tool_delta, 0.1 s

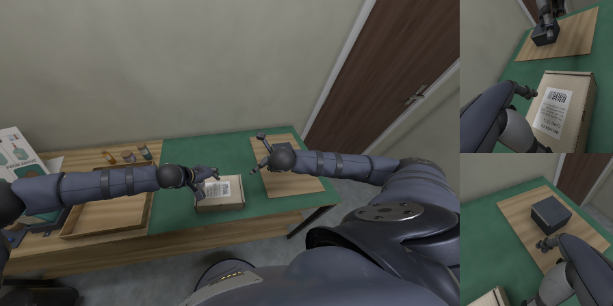R 134 552 392, -45 88 15, 71 24 66, 96, tips 15 -11 123, 24 106 124, 7 105 125, -10 41 65, -22 40 59. L -89 567 305, 4 100 -1, -62 2 -79, 96, tips 15 12 123, 23 -102 125, 6 -106 125, -10 -41 66, -22 -40 59. Base. Camera 725, 0 76 65, 100 0 0

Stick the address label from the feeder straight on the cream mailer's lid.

R500500500t500499500i500500500m500501500r500500501l500499501 L482544483499500500500t500501500i500496498m500500500r500500500l501500499 B500500500
